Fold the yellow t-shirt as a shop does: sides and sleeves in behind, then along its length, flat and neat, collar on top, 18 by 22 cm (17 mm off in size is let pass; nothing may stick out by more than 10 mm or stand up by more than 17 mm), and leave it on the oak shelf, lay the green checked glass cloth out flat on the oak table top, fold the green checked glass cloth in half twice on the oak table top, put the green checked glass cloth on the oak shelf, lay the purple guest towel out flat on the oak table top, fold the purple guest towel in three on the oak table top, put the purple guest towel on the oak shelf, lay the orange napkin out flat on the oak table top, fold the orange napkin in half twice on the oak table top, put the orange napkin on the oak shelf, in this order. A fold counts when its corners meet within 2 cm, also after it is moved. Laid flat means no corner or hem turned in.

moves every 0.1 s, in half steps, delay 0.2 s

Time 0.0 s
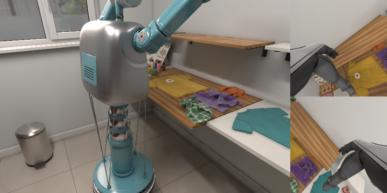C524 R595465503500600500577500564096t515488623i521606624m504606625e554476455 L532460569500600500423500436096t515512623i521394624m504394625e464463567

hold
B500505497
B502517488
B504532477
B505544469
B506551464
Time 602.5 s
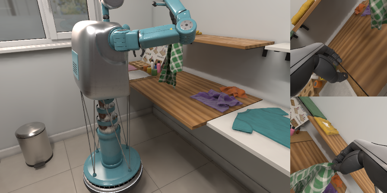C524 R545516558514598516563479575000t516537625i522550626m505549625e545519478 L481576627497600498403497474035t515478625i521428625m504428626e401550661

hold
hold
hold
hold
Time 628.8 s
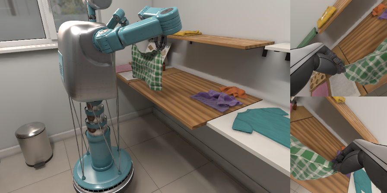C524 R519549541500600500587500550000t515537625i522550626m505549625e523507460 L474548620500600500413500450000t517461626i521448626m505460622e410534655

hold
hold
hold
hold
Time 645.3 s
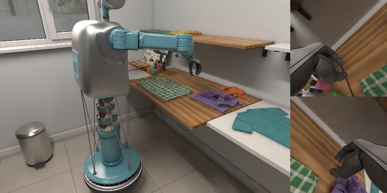C524 R585601573508600504586491550030t515525625i521569625m504570625e545535490 L538601656507600504414509450029t515475624i521431626m504430626e442548658

R492542498498498503500 L493542492498500503500
R492546498498498503500t500498500 L492546491498500503500
R490550497497498505500 L492550491497500505500
R492550498 L492548493
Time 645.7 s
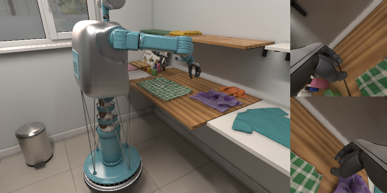C524 R584608573506600503586493551026t515526624i521568625m504568625e544539491 L537608655506600503413507450028t515475624i521431626m504431626e442551657

R493550496498498503500e497518510 L491550492498500503500
R491548495498498503500 L491548492498500503500
R493544496498498503500 L493544492498500503500
R492538498498498503500 L492538493498500503500e505510491
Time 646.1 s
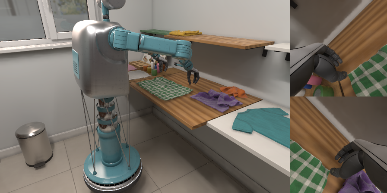C524 R582619572503600501585497552027t515525624i521568625m504568625e543544492 L535618653503600502413503450028t515475624i521431626m504431626e442555655

R495526497 L494528494e503504495
R498516499 L498514496
L498508499
hold
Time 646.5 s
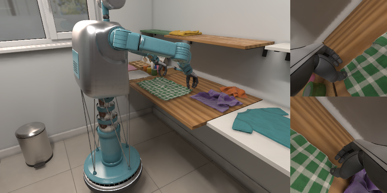C524 R581626571501600500585499553028t515525624i521568625m504568625e542547494 L534626651500600500413500450028t515475624i521431626m504431626e443558654

hold
hold
hold
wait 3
L501500498
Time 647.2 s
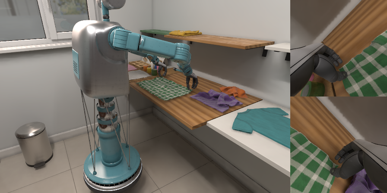C524 R581627571500600500585499553028t515525624i521568625m504568625e542548494 L533627651500600500413500450028t515475624i521431626m504431626e443559654

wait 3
R500502500
R500504500 L500504500
R502508501 L500508500
R502512501 L502512501
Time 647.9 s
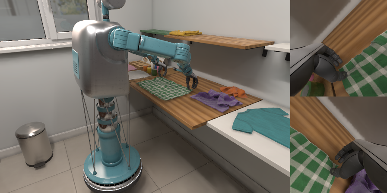C524 R581627571501600500585499553028t515525624i521568625m504568625e542548494 L534627651500600500413500450028t515475624i521431626m504431626e443559654

R503516502 L502516501
R503518502 L501518503
R503516502 L502516504
R502512501 L503512502
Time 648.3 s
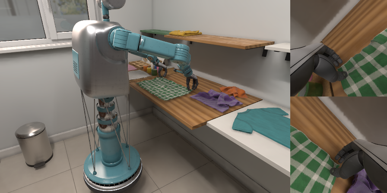C524 R581630571500600500585500553028t515525624i521568625m504568625e542549495 L534630651500600500413500450028t515475624i521431626m504431626e443560653

R502508501 L502508501
R502506501 L500506500
hold
hold
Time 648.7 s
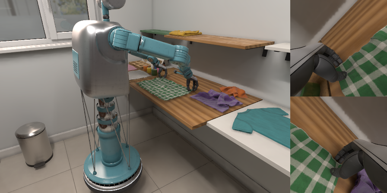C524 R582633572500600500585500553028t515525624i521568625m504568625e541551496 L534632652500600500413500450028t515475624i521431626m504431626e444561652

R497504498t500503500i500498500m500497500 L498502499t500498500i500503500m500503500
R493504496t500505500i500495500m500495500 L495502497t500495500i500506500m500506500
R493502496t500505500 L493502496
R493502496t500504500i500495500m500495500 L493502496t500496500i500506500m500506500
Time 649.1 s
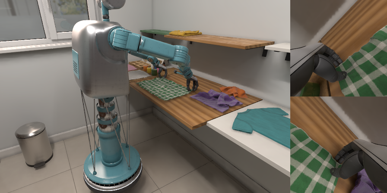C524 R582633572500600500585499553027t515526624i521568625m504567625e541551496 L534633651500600500413500450027t515474624i521432626m504432626e444561652

R493504496t500504500i500495500m500495500 L493502496t500496500i500506500m500506500
R493502496t500503500i500495500m500495500 L493502496t500496500i500506500m500506500
R494502494t501503500i500495500m500495500 L493502496t500496500i500506499m500506499
R494502494t501503500i500495500m500495500 L492502498t500496500i500506499m500506499
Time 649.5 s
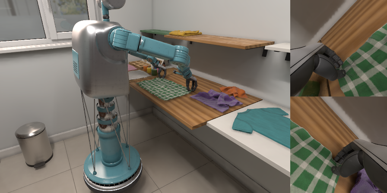C524 R580633571500600500585499553014t514532624i521562625m504561625e541551495 L533633651500600500413500450014t515469624i521439626m504439626e443561652

R495502497t500503501i500494500m500495500 Lt500497500i500506500m500506500
Rt500503501i500494500m500495500 Lt499497500m500505500
Rt500504500i500493499m500494500 Lt499496500i500505499m500506499
Rt501506500i500492499m500494500 Li500506498m500506499
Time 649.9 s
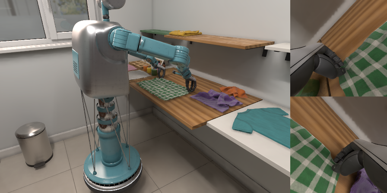C524 R579633570501600500585499553005t515536624i521557626m504555625e541551494 L531633650500600500413501450003t516464624i521446626m504445626e442561653

Rt501507499i500492498m500494499 Lt500495500m500506500
R500504500499500502500t501504499i500496499m501498499 Lt501491497i499507498m500503498
Rt502519493i498488495m501493496 Lt502476490i498517493m501508495
Rt504532485i497480490m502488493 L500504500499500502500t505463481i497526487m501513492
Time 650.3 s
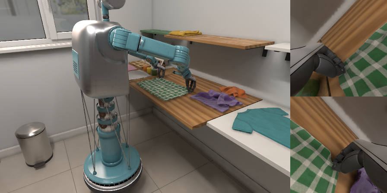C524 R579632570501600500585499553000t515537626i522551626m503550626e541551494 L531632650500600500413501450000t515463625i521448626m504450626e442561653

Rt506541478i496474486m502485492 Lt506460478i497528485m501514492
Rt506540478i497474486
hold
hold
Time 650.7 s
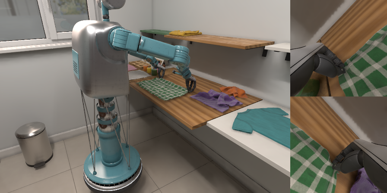C524 R579632570500600500585500553000t515540625i521550625m502546625e541551494 L531633650500600500413500450000t515463625i521449626m505452625e442561653

hold
R501502498i496474486 L500500500
R499498497 L498496499
R498490496 L497488498
R496482495 L495480497
R494474494 L493474496
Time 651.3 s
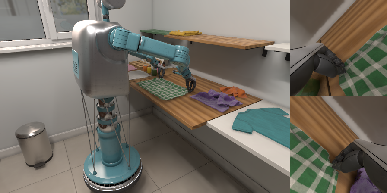C524 R579632570500600500585500553000t515540625i522550625m503546625e541551494 L531632650500600500413500450000t516463625i522449626m504453625e442561653

R493470496 L493472496
R494472494e507478488 L494474494
R494478494 L494476494
R495484497 L497484498
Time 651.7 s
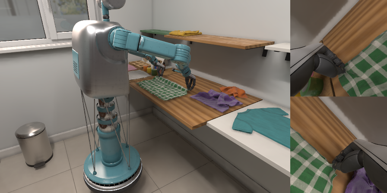C524 R577627569500600500585500553000t515540625i522550625m503546625e542548491 L530627649500600500413500450000t516463625i522449626m504453625e440559655

R497492498 L498490499
hold
hold
hold
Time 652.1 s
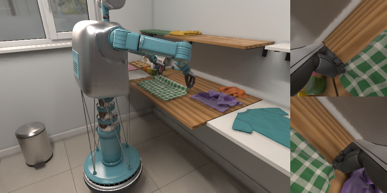C524 R576624568500600500585500553000t515540625i522550625m503546625e543546489 L529624648500600500413500450000t516463625i522449626m504453625e439558656

R498496499 L498498499
R495494497 L495496497
R489488491 L488488493
R485484487 L481484489e487488511
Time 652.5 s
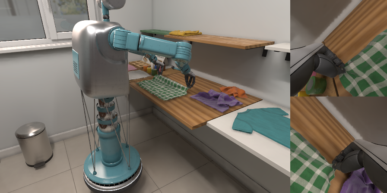C524 R576623568500600500585500553000t515540625i522550625m503546625e543545489 L528623648500600500413500450000t516463625i522449626m504453625e439558656

R479478484 L476478486e483484513
R476476482 L475476483
R474476481 L472476484
R474478481 L472478484
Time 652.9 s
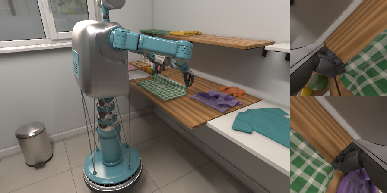C524 R572619565500600500585500553000t515540625i522550625m503546625e543544485 L524619645500600500413500450000t516463625i522449626m504453625e436556658

R472484480 L470484483
R471490479 L470490480
R469494478 L468494479
R467498477e497494480 L466496478
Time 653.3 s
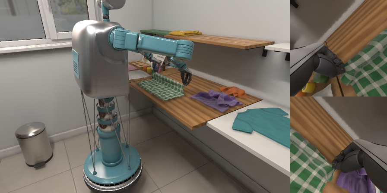C524 R567615561500600500585500553000t515540625i522550625m503546625e543542479 L518615641500600500413500450000t516463625i522449626m504453625e431554660

R467500477 L463500479
R467500477 L466500478
R465502476 L466502478
R467504477 L466504478
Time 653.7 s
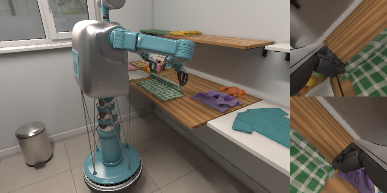C524 R560614556500600500585500553000t515540625i522550625m503546625e543541474 L511614637500600500413500450000t516463625i522449626m504453625e427555662

R469510478 L468510479
R470514480 L470514480e487502502
R470518480 L470518480
R472520480 L471518481
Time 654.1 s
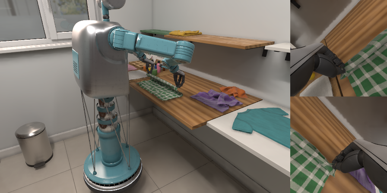C524 R552616551500600500585500553000t515540625i522550625m503546625e541542470 L504616632500600500413500450000t516463625i522449626m504453625e423556662

R471522479e494508490 L470522480
R472522480 L471522481
R473524482 L472524484
R473524482 L472524484
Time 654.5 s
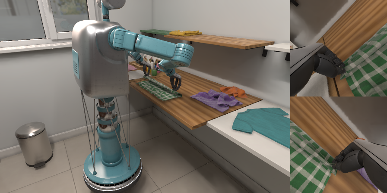C524 R546620547500600500585500553000t515540625i522550625m503546625e540545467 L498620628500600500413500450000t516463625i522449626m504453625e420557662

R477522484 L477522484
R481520485 L480522486
R487516490 L484516491
R492510493 L491508495
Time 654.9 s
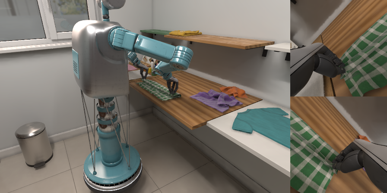C524 R541625544500600500585500553000t515540625i522550625m503546625e539548465 L492625625500600500413500450000t516463625i522449626m504453625e417560661

hold
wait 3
Rt504534482i496478488m502492494 Lt504465482i497523488m501508494
Rt502513493i498496497m501506499 Lt501486493i499502498m500494499
Rt500487500i500518500m500519501 Lt500511500i500482501m500479501
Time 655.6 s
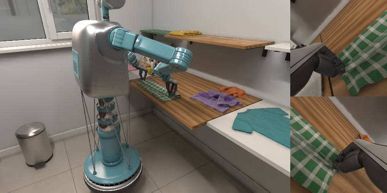C524 R539627542500600500585500553000t515540625i522550625m503546625e538549464 L491626624500600500413500450000t516463625i522449626m504453625e416561660

Rt500476500i500524500m500528502 Lt499521500i499481499m500475501
Rt500473501i499524499m501524500 Lt500525501i500476499m500480500
Rt500485500i499513499m501513499 Lt500514500i500487499m500489500
Rt500496500i500504500 Lt500504500i500494500m500496500
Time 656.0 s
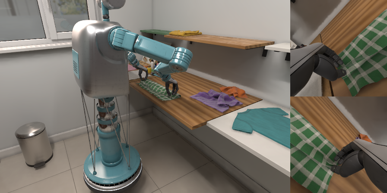C524 R539627542500600500585500553026t515526624i522568626m504568626e538549464 L491626624500600500413500450026t515474624i521434626m504431626e416561660

hold
Lt500499500i500501500
Ri500499500m500500501
R498500499 L498502499
hold
R498502499
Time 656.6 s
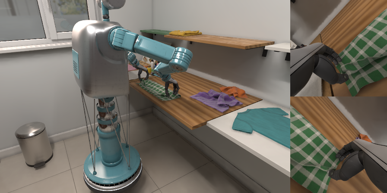C524 R539627542500600500585500553043t515518624i521576625m504576625e538549464 L491626624500600500413500450042t515482624i521425625m504425625e416561660

R497502498
L498502499
R498500499
R498502499 L498502499
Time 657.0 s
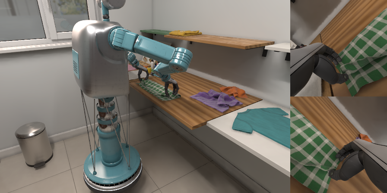C524 R539627542500600500585500553043t515518624i521575625m504576626e538550464 L490627624500600500413500450042t515482624i521425625m504425625e416561660

R497502498
L498502499
R498500499
R498502499 L498502499
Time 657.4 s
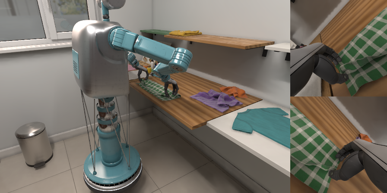C524 R538627542500600500585500553043t515518624i521575625m504576626e538550464 L490627623500600500413500450042t515482624i521425625m504425625e416562660

R497502498
L498500499
R498500499 L498500499
R498502499
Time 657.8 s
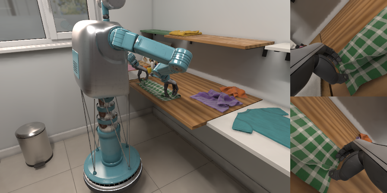C524 R538627541500600500585500553043t515518624i521575625m504576626e537550464 L490627623500600500413500450042t515482624i521425625m504425625e416562660

hold
R498500499
hold
hold
hold
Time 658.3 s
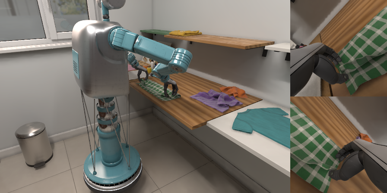C524 R537628541500600500585500553043t515518624i521575625m504576626e537550464 L490627623500600500413500450042t515482624i521425625m504425625e416562660

hold
L498502499
R497502498 L497502498
R491502495498500503500 L492502498498500503500
R488502493497500505500 L489502496497500505500
R484502491497500505500 L487502495497500505500
R482502487496500507500e503494499 L483502493496500507500
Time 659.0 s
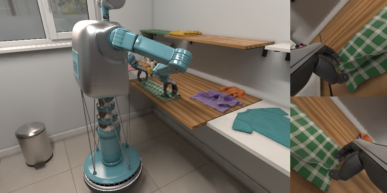C524 R536628541499600499585501553043t515518624i521575625m504576626e537550463 L489628623499600499413499450042t515482624i521425625m504425625e415562660

R480500486496500507500 L480500491496500507500
R479498488497500505500 L481496489497500505500
R479496488495500504500 L479496488497500505500e498492503
R478496485495500504500 L477496487497500505500
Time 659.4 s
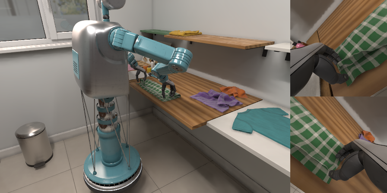C524 R533628538494600497585507553043t515518624i521575625m504576626e537549463 L485628621494600497413493450042t515482624i521425625m504425625e414562661

R479496488497500505500 L477496487497500505500
R479496488497500505500 L477496487497500505500
R479494488496500507500 L479494488496500507500
R479492488496500507500 L481492489496500507500
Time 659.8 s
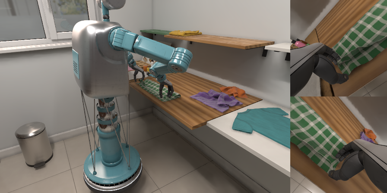C524 R528627535491599494584511553043t515518624i521575625m504576626e537549462 L480627618491599495414489451042t515482624i521425625m504425625e413561661

R484488491497500505500 L483488493497500505500
R493482492497500505500 L488482498497500505500
R503472495 L497472505
R513464498498500503500 L505464512498500503500
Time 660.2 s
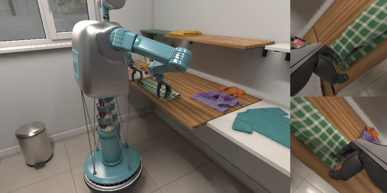C524 R524625533487599492584516552043t515518624i521575625m504576626e537549460 L476625616486599492414484451042t515482624i521425625m504425625e412560662

R516460500e504466493 L510458515498500503500
R521456500499500502500 L511458518
R521456500499500502500 L511456518499500502500
R521456500498500503500 L509458517
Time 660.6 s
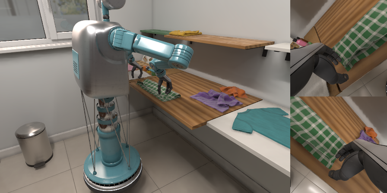C524 R525618532484598491583518552043t515518624i521575625m504576626e537543458 L476618618484598491415481451042t515482624i521425625m504425625e412556663

R519460499 L509460517499500502500
R516466500 L508466514
R511478501 L506476510499500502500
R506488501 L503488506
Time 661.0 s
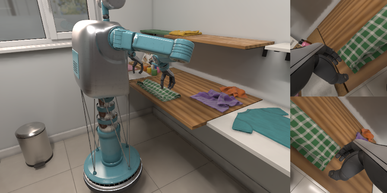C524 R530609532483598490583520552043t515518624i521575625m504576626e537537455 L478609622483598490415480451042t515482624i521425625m504425625e412551665

R503494499
hold
R500500500 L500500500
hold
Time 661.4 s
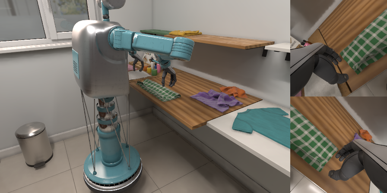C524 R531606532483598490583520552043t515518624i521575625m504576626e537536455 L479606623482598489415479452042t515482624i521425625m504425625e411549665

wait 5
R498502503 L501502498t500495500i500505500m500506500
R501506507 L503506499501500498500t500489500i500511500m500511500
R503512515499502502500 L507516499503500495500t500489500i500511500m500512500
R505518524 L511522497504500493500t500489500i500512500m500512500
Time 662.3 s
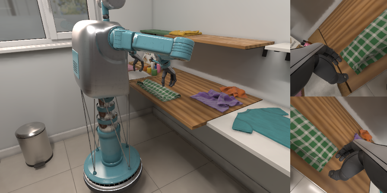C524 R531606533483598490583520552043t515518624i521575625m504576626e537536455 L479606623482598490415479451037t515480624i521427625m504428625e412549665

R504524530500502500500 L514528496505500491500t500490500i500505500m500505500e509514496
R504526534 L515532495506500490500t500497500i500505500m500506500
R505526535 L515534495506500490500t500497500i500504500
R505526535500502500500 L515534495506500490500t500498499i500503499m500502499
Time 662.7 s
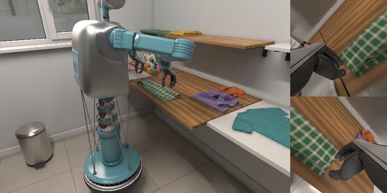C524 R532610538482598489584521551043t515518624i521575625m504576626e539538461 L482611623488599493414486451011t515466624i521439625m504440626e413552665

R505526535e510512543 L515534495506500490500t501487496i499508497m500504498
R505526535501502498500e509512542 L514534496506500490500t500499500i500501500m500501500
R506526531 L514532496505500491500t500494498i500504499m500503499
R502526524500502500500 L509530496504500493500t501489496i500508497m500505498
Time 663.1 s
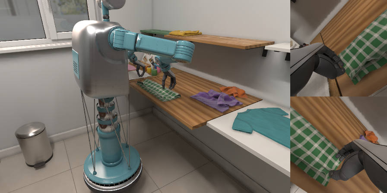C524 R533616546482598489584521550043t515518624i521575625m504576626e541542470 L485618622495600497413494450000t516460622i521446624m504444624e414557663

R501524514 L506526497503500495500t500502501i500498500m500499500
R501522507 L504524498t500504501i500498501m500498501
R499524502 L501522498t500506503i500497502m500496502
R499522502 L501522498i500498501
